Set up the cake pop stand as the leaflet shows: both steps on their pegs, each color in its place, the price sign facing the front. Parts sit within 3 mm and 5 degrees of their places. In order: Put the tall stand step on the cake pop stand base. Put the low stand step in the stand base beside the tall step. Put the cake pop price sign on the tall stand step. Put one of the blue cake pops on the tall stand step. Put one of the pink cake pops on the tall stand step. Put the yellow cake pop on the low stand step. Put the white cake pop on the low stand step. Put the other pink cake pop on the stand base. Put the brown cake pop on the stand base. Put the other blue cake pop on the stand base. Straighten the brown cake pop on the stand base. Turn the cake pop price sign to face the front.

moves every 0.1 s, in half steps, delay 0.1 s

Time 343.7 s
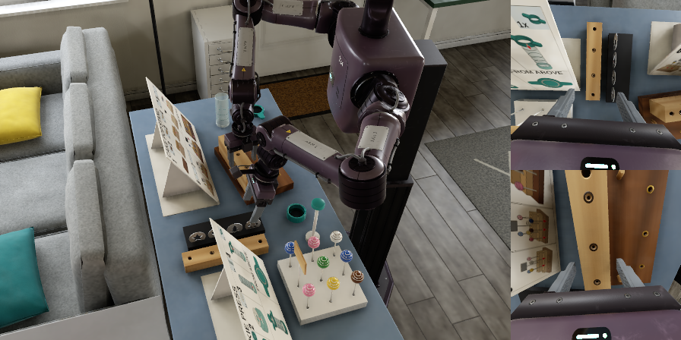C547 R490794533500600500590500544072e495689596 L497776462473596493476500597067e555685409

R479450577499500498500 L506588500497494508500
R476456588 L504586502497494508500e487546503
R476458590 L504578502497496508500e494550500
R477460589 L504566499498496507500
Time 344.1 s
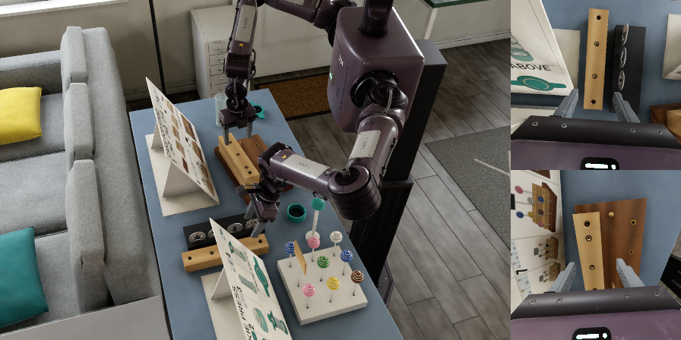C547 R485783550500600499590500544072e499680613 L498795461468594490472501596062e552694409

R479460588 L504546499500498506500
R476458588 L503528500500500506500
R477458589 L501512502500500503500
R477460589e545482554
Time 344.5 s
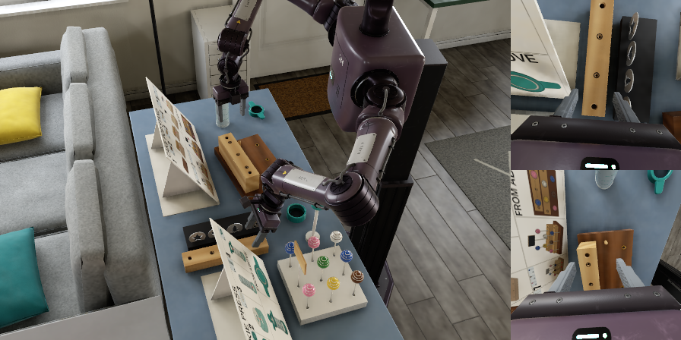C547 R479774570500600499590500544072e508675629 L498805461464593489471501596062e552700409

R474460589e544480544
R474458589e543490543
R476458588e541498541
R477458586e536496532
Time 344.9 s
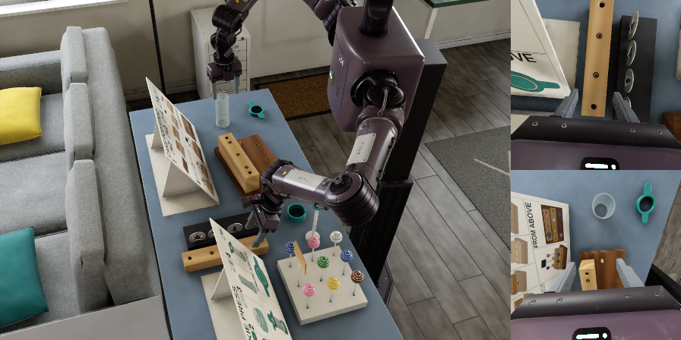C547 R474765589500600499590500544072e519672642 L498805461464593489471501596062e551700409

R480462581e531494523
R483466571
R487474552
R491484532
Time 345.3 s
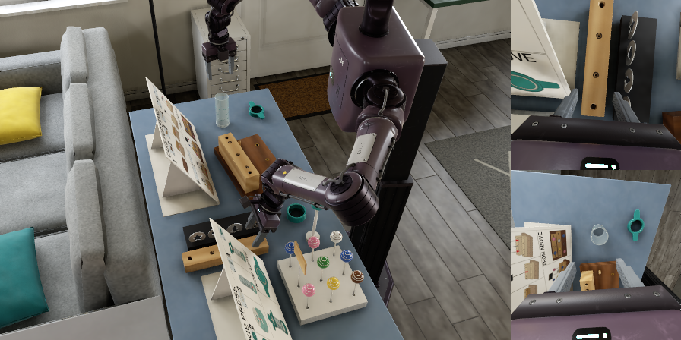C547 R469757606500600499590500544072e527672648 L498805461464593489471501596062e552700409

R498492515 L502500499
hold
hold
hold
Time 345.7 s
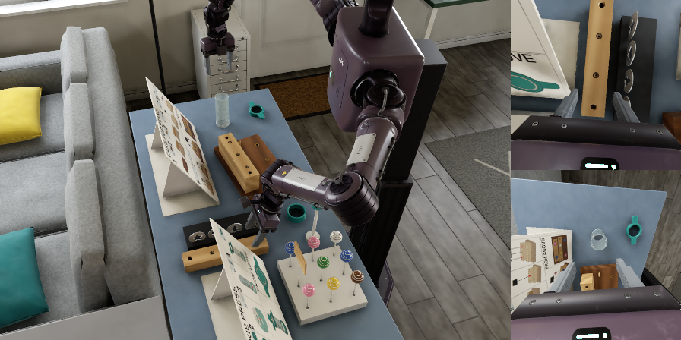C547 R468756609500600499590500544072e528672649 L498805461464593489471501596062e551700409

hold
hold
R503498497 L502500499
R502498496
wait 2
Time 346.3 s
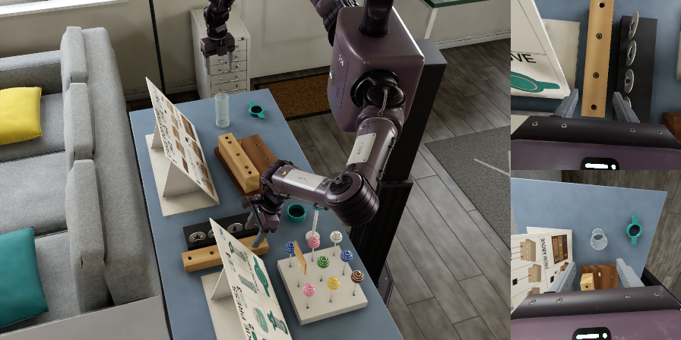C547 R468756609500600500590500544072e528672649 L498805461464593489471501596062e552700409

hold
L500506497
L497514497
L492528497e494520502
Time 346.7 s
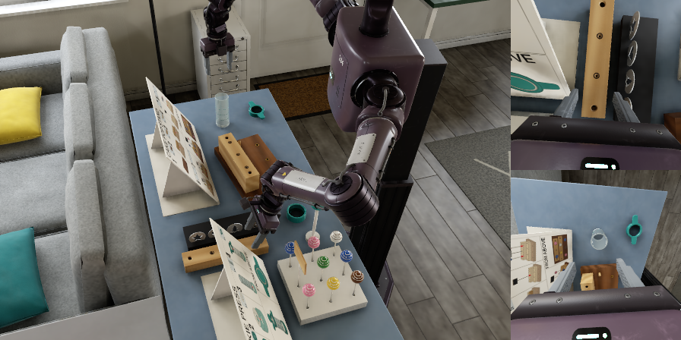C547 R468756609500600500590500544072e528672649 L498806461464593489471500596062e552700409

R503500500 L486540493501500502500e492524507
L485544492
L486542493
L490532495
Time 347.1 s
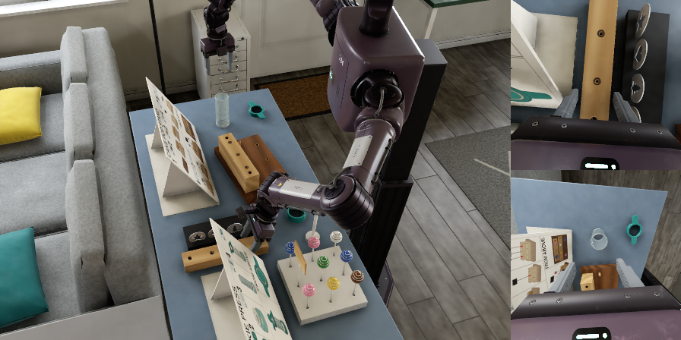C547 R468756609500600500590500544072e528672649 L494815460464593489471500596062e550705411

L495520497
hold
hold
hold
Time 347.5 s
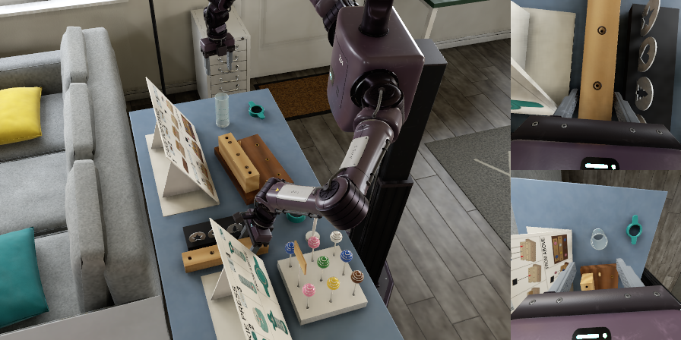C547 R468756609500600500590500544072e528672649 L493819459464593489471500596062e548707412

L502500499500500500477
hold
hold
hold
L503498500
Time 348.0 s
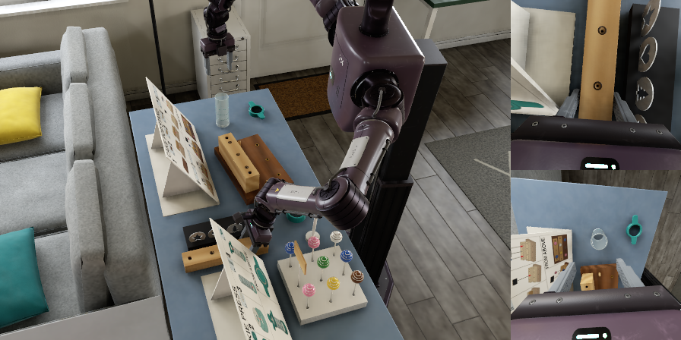C547 R468756609500600500590500544072e528672649 L493819459464593489471500596050e548707412

hold
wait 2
L503484500
L503468500
L498448501500506500500
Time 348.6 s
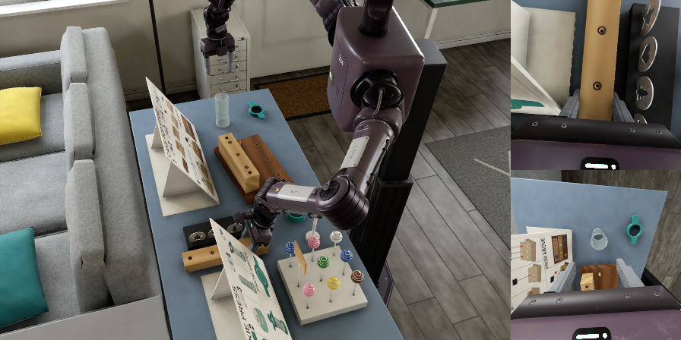C547 R468756609500600500590500544072e528672649 L493818459465593489471500596050e548706412

L500428503499512498500e517468486
L503410503499522498500e527458485
L504400507499530498500
L510402518499534496500
